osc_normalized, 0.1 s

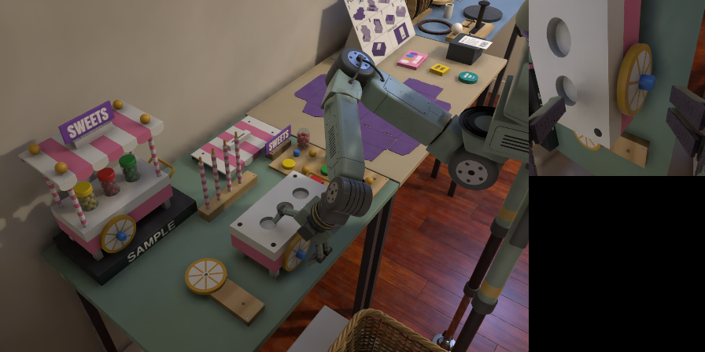R 545 319 112, 50 -9 -86, -85 15 -51, 112. Base. Camera 237 963 936, 38 -65 -66, -87 -49 -3

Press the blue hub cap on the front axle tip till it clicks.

[0.022, 0.000, -0.040, -0.001, 0.001, -0.013, -0.86, 0.000, 0.000, 0.000]
